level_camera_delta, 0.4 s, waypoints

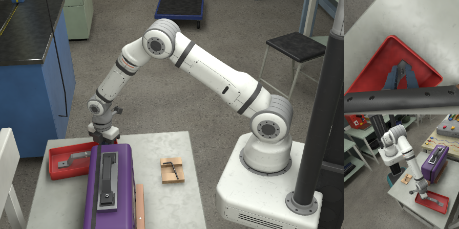R -265 1042 1205, 0 100 0, 86 0 -52, 17. Base. Camera 1793, -1 59 81, 100 2 0

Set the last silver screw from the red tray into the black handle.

R500499500500500500483 B500500500
